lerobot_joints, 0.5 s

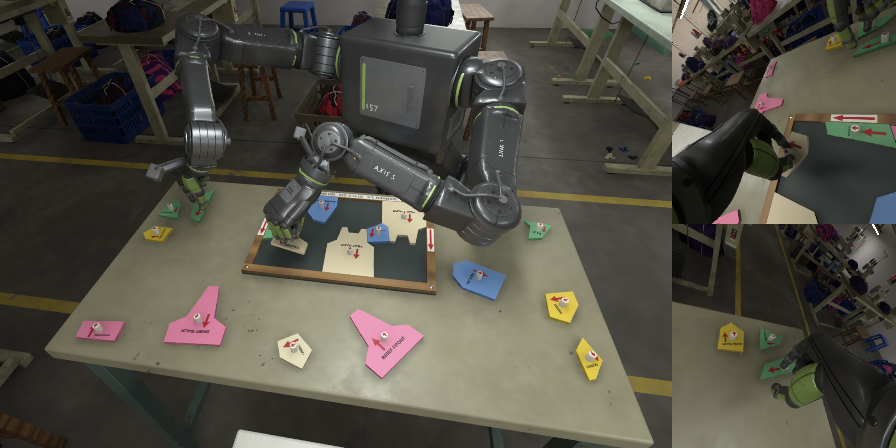R joints 110 34 -122 91 -92 103 -30, 494 -290 58, 0 -1 -100, -15 -99 1, 15, tips 15 26 124, 15 68 125, 7 44 74, -10 40 66, -21 39 60. L joints 71 19 -68 107 46 -86 52, 479 -27 68, 1 0 -100, -90 44 -1, 2, tips 15 -34 124, 16 -56 125, 7 -45 64, -10 -41 58, -22 -41 52. Torso joints 304. Base. Camera 867 366 608, -60 -42 -69, -55 84 -3
{"right_j1.pos": 110.3, "right_j2.pos": 34.0, "right_j3.pos": -121.7, "right_j4.pos": 91.5, "right_j5.pos": -91.7, "right_j6.pos": 102.9, "right_j7.pos": -30.1, "right_grip.pos": 15, "right_thumb_x.pos": 14.8, "right_thumb_y.pos": 26.0, "right_thumb_z.pos": 124.3, "right_index_x.pos": 14.9, "right_index_y.pos": 67.6, "right_index_z.pos": 125.4, "right_middle_x.pos": 6.7, "right_middle_y.pos": 43.8, "right_middle_z.pos": 73.8, "right_ring_x.pos": -9.8, "right_ring_y.pos": 40.4, "right_ring_z.pos": 65.7, "right_little_x.pos": -21.5, "right_little_y.pos": 39.3, "right_little_z.pos": 59.5, "left_j1.pos": 71.3, "left_j2.pos": 19.5, "left_j3.pos": -68.5, "left_j4.pos": 107.4, "left_j5.pos": 46.3, "left_j6.pos": -86.4, "left_j7.pos": 51.7, "left_grip.pos": 2, "left_thumb_x.pos": 15.0, "left_thumb_y.pos": -33.7, "left_thumb_z.pos": 123.9, "left_index_x.pos": 16.0, "left_index_y.pos": -56.1, "left_index_z.pos": 125.5, "left_middle_x.pos": 6.5, "left_middle_y.pos": -44.9, "left_middle_z.pos": 64.5, "left_ring_x.pos": -10.4, "left_ring_y.pos": -41.4, "left_ring_z.pos": 57.6, "left_little_x.pos": -21.9, "left_little_y.pos": -41.3, "left_little_z.pos": 52.1, "t1.pos": 304.1, "forward.pos": 0.0, "left.pos": 0.0, "turn_left.pos": 0.0}

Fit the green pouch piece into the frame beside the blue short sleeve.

{"right_j1.pos": 107.0, "right_j2.pos": 38.2, "right_j3.pos": -123.9, "right_j4.pos": 75.8, "right_j5.pos": -91.7, "right_j6.pos": 103.8, "right_j7.pos": -32.9, "right_grip.pos": 16, "right_thumb_x.pos": 14.8, "right_thumb_y.pos": 26.0, "right_thumb_z.pos": 124.1, "right_index_x.pos": 14.6, "right_index_y.pos": 67.7, "right_index_z.pos": 125.3, "right_middle_x.pos": 6.6, "right_middle_y.pos": 43.9, "right_middle_z.pos": 74.1, "right_ring_x.pos": -10.0, "right_ring_y.pos": 40.9, "right_ring_z.pos": 65.2, "right_little_x.pos": -21.0, "right_little_y.pos": 39.2, "right_little_z.pos": 59.5, "left_j1.pos": 70.1, "left_j2.pos": 10.8, "left_j3.pos": -72.1, "left_j4.pos": 101.6, "left_j5.pos": 38.6, "left_j6.pos": -89.5, "left_j7.pos": 60.6, "left_grip.pos": 0, "left_thumb_x.pos": 16.0, "left_thumb_y.pos": -41.4, "left_thumb_z.pos": 122.1, "left_index_x.pos": 17.2, "left_index_y.pos": -49.4, "left_index_z.pos": 123.4, "left_middle_x.pos": 6.5, "left_middle_y.pos": -44.8, "left_middle_z.pos": 64.2, "left_ring_x.pos": -10.1, "left_ring_y.pos": -41.3, "left_ring_z.pos": 57.9, "left_little_x.pos": -21.3, "left_little_y.pos": -40.5, "left_little_z.pos": 52.6, "t1.pos": 304.1, "forward.pos": -0.1, "left.pos": -0.2, "turn_left.pos": 0.0}
